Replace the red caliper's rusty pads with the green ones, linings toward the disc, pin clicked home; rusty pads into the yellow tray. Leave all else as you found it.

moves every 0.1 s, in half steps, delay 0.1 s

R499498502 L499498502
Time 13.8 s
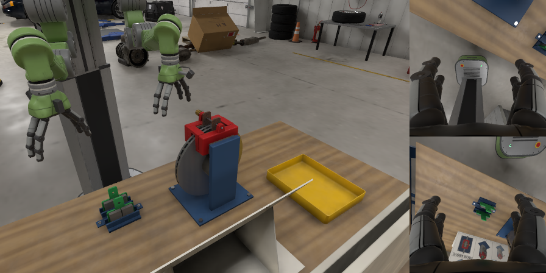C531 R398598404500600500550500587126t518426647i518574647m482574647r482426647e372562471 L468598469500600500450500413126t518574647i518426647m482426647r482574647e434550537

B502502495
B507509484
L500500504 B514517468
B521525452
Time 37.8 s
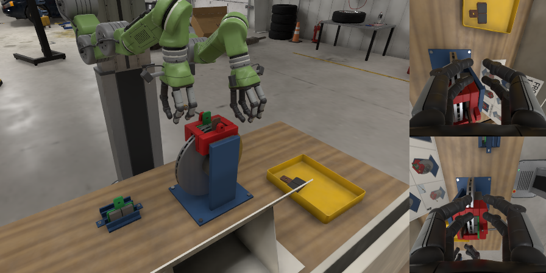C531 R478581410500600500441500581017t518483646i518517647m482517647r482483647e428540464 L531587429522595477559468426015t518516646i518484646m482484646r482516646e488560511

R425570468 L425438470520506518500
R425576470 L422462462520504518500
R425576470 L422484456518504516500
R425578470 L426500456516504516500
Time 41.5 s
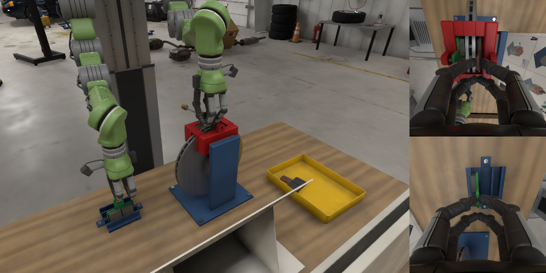C531 R439636392499600500442500582000t518493646i518508646m482504645r482495645e406572462 L502585414500600501558500418000t518508647i518492646m482494646r482505646e483533488

L499496506r500465474
R500484504 L499484506m500535475
R500468504 L502468504
R502450502 L502448504
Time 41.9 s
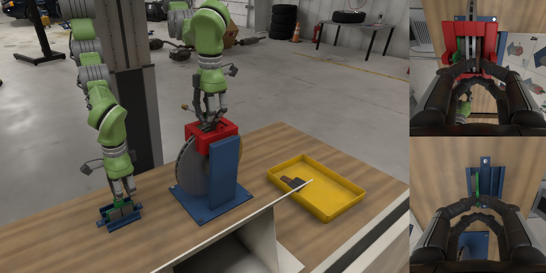C531 R439634392500600500442500582000t518493646i518507646m482504645r482495645e405572462 L502583414500600501558500418000t518507646i518493646m482495645r482504645e483533488

R506438503500506500500 L499436506
R514434505500522500500 L499430508
R525438507500538500500 L503432510
R537438508500556500500 L520448520496498496500
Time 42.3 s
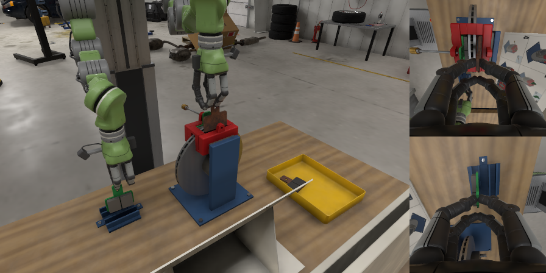C531 R441623392500600500451500587000t518493646i518507646m482504645r482495645e406568462 L502570414500600500558500418000t518507646i518493646m482495645r482504645e483525488

R544434506500568500500 L539468532495496493500
R548432507500572500500 L563488551493494491500
R548430507500574500500 L580498563489494487500
R547430509502574500500 L588510565488494485500
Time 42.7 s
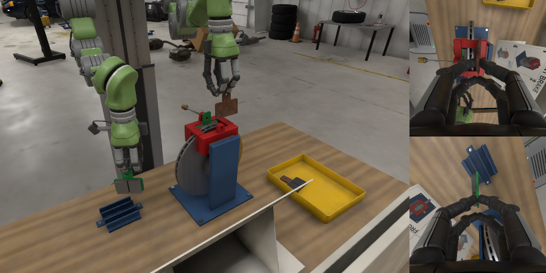C531 R450609393500600500498500600000t518493646i518507646m482504645r482495645e411563460 L512565421506600495560493421000t518507646i518493646m482495645r482504645e485524493

R545430509502574500500 L588516559488494485500
R545430509500574500500 L586528547487492487500
R546432507500574500500e534450483 L585542533487492487500
R548432507500574500500e533438487 L583558519488494485500
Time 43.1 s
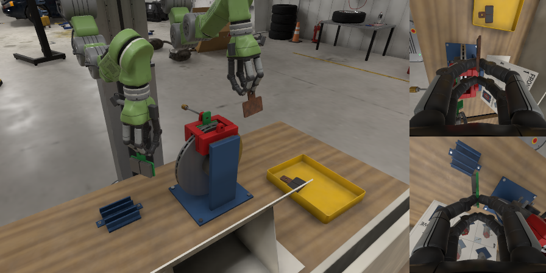C531 R460595395500600500551500586000t518493646i518507646m482504645r482495645e418556456 L530570431516598486563479425000t518507646i518493646m482495645r482504645e490537505

R546432507500572500500e531432489 L581566510488494485500
R545430509500574500500 L582570508488492485500
R545430509500574500500e531434487 L582568508486492484500
R545432511500574500500 L580570508484494484500
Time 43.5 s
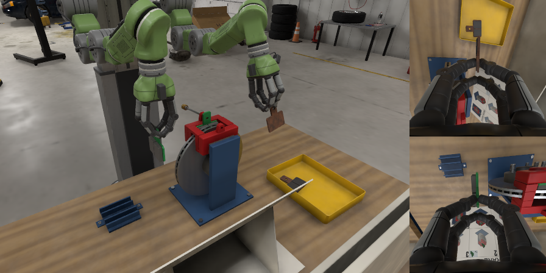C531 R470581395500600500588500548000t518493646i518507646m482504645r482495645e424543454 L548584433527594479563466431000t518507646i518493646m482495645r482504645e495551509

R545434511500574500500 L580570508483494486500
R549446517500574498500 L578570506483494486500
R552456523500574498500e534456501 L580570504484494484500
R555470532500574500500e535464508 L578572506482494484500e511524509
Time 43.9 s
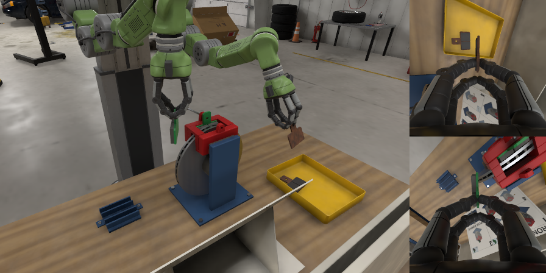C531 R481570398500600500600500495000t518493646i518507646m482504645r482495645e431533453 L566599434537588471563453438000t518507646i518493646m482495645r482504645e499562514

R556478538500574500500 L576572508481494486500
R560488544498572498500 L570578507481494486500
R558496544498570498500e537492516 L562580506481494486500
R550498539500560500500e531482515 L552574505483496486500e509524507
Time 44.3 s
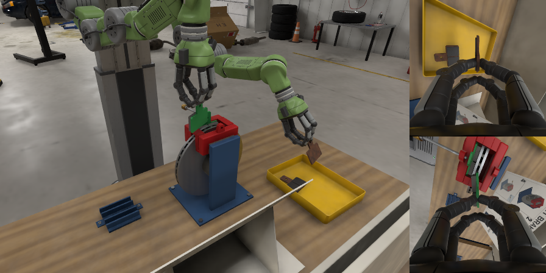C531 R494566406500600500584500445000t518493646i518507646m482504645r482495645e439529455 L582616435546581463560441446000t518507646i518493646m482495645r482504645e503567518

R541498534500550498500 L542562504487496489500
R528494525500536498500 L528542501491496491500
R514498518500524498500e514494503 L516528502493498493500
R503496508500512498500 L506510503
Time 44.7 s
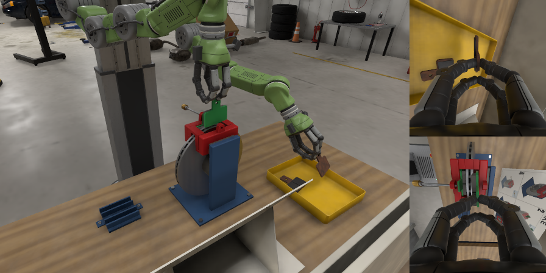C531 R503567412500600500561500421000t518493646i518507646m482504645r482495645e444527458 L591628436552575458558433453000t518507646i518493646m482495645r482504645e506570519

Lt500473483i500538474
hold
R494496503
hold
